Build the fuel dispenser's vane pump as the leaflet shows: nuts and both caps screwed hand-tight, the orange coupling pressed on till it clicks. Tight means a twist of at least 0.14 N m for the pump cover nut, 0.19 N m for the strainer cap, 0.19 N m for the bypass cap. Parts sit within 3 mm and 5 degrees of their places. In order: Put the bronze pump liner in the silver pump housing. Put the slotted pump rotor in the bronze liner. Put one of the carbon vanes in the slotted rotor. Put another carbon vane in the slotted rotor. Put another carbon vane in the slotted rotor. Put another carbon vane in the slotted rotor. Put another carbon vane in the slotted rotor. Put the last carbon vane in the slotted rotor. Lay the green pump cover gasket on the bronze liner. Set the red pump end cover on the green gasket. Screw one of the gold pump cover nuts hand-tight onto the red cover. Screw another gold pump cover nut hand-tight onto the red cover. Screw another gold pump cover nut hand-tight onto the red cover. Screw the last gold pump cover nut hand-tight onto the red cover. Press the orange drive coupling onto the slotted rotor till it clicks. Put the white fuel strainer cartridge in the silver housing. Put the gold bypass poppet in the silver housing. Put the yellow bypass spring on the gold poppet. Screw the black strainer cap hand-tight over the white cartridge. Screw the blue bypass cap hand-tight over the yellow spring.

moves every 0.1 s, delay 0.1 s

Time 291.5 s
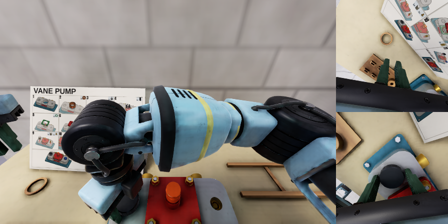C531 R477583283500600500543500590059e553536293 L403560300500600500586500551014e362534242

R500500500500500500460
R500500500500500500490
R500500500500504500490
R500500500500522500490
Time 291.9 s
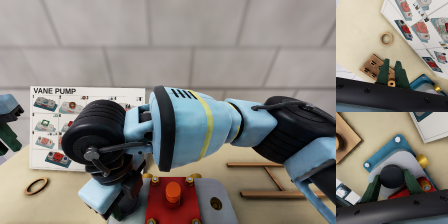C531 R477583283500600500543500590051e553536293 L403560300500600500586500551014e362534242

R500500500500542500500
R500500500500551500500
R500500500500553501500e500490498
R500500500500553501500
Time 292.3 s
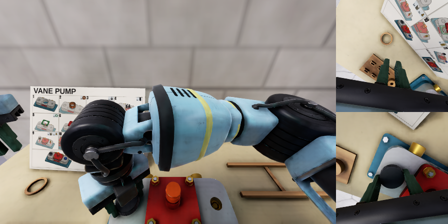C531 R477583283500600500583500556051e553535293 L403560300500600500586500551014e362534242

R500500500500553501500
R500500500500553501500
R500500501501552501500
R501500501501553501500e501490498
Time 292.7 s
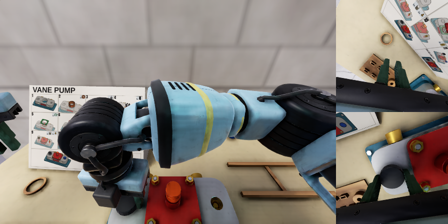C531 R477582283500600499598500479051e553530292 L403559299500600500586500551014e362533242

R501500501501554501500
R501500501501553501500e501488497
R501500501501552500500
R501500501501553500500
